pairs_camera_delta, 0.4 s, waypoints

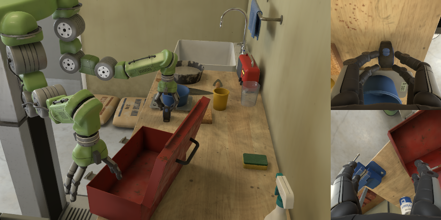R -208 212 960, -1 87 50, 79 -30 54, 126, tips 18 -74 147, 18 74 147, -18 74 147, -18 -74 147. L 9 -15 1641, -1 87 50, -99 -7 11, 33, tips 18 26 145, 18 -23 145, -18 -23 144, -18 23 145. Camera 1770, 1 -87 -50

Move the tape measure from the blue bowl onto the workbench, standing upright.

R: position x=+1 y=+0 z=+0 | L: position x=+0 y=+19 z=+11 rotation rx=+0.0 ry=+0.1 rz=+0.0 grip=+1 thumb thumb_x=+0 thumb_y=-4 thumb_z=+2 index index_x=+0 index_y=-4 index_z=+2 middle middle_x=+0 middle_y=+1 middle_z=+2 ring ring_x=+0 ring_y=+4 ring_z=+2
